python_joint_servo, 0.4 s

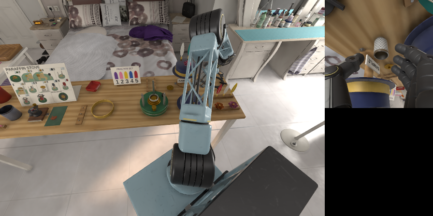R joints 42 53 -28 85 55 63 144, 540 -596 118, 35 24 -91, -52 85 3, 69, tips 0 -47 176, 30 45 178, 0 45 178, -30 45 178. Torso joints 567. Base. Camera 1 160 871, 50 -35 -79, -57 -82 0
arm.servo_j([0.730, 0.921, -0.496, 1.487, 0.960, 1.103, 2.517])
arm.gripper.move(0.069)
arm.move_thumb(0.000, -0.047, 0.176)
arm.move_index(0.030, 0.045, 0.178)
arm.move_middle(0.000, 0.045, 0.178)
arm.move_ring(-0.030, 0.045, 0.178)
torso.move(0.567)
base.move(0.000, 0.000, 0.000)

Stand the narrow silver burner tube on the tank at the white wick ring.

arm.servo_j([0.706, 0.959, -0.463, 1.513, 1.000, 1.035, 2.499])
arm.move_thumb(0.000, -0.046, 0.176)
arm.move_index(0.030, 0.044, 0.178)
arm.move_ring(-0.030, 0.044, 0.178)
